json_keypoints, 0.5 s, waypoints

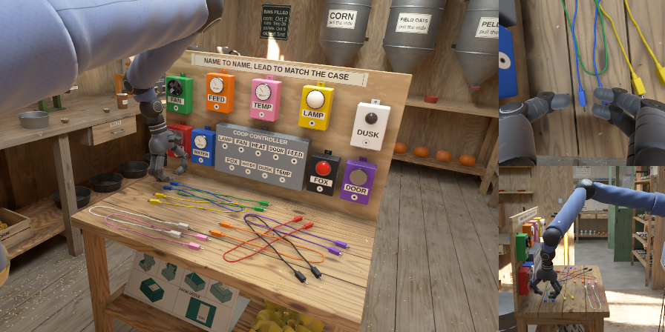R 804 114 34, 15 -26 -96, -99 1 -15, 34, tips 0 -29 158, 15 27 160, -15 27 160. Base. Camera -7 -683 542, 80 48 -37, 54 -84 8
{"arm": {"points": [786.1, 144.2, 148.9, 830.3, 113.4, 38.4, 777.2, 113.7, 30.1], "thumb": [0.0, -28.8, 158.5], "index": [15.2, 27.4, 160.2], "middle": [-15.2, 27.4, 160.2]}, "base": [0.0, 0.0, 0.000]}

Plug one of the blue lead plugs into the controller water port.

{"arm": {"points": [787.2, 138.2, 149.9, 825.3, 113.2, 36.8, 783.0, 112.3, 30.9], "thumb": [0.0, -21.8, 158.5], "index": [15.2, 22.4, 160.2], "middle": [-15.2, 22.4, 160.2]}, "base": [0.5, 0.5, 0.001]}
